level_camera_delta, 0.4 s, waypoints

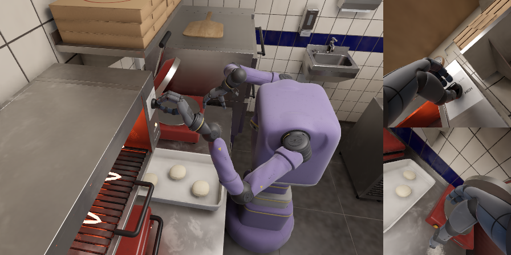R 114 716 907, 0 100 0, -99 0 17, 83, tips 17 -11 104, 26 92 107, 7 92 107. L -103 481 621, -99 1 16, 1 100 1, 19, tips 17 -23 106, 26 -58 106, 7 -58 106. Camera 1072, 0 69 72, 100 0 0

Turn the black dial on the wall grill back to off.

R500500500500500500500 L493500500500500500489t500495500i500506500m500506500
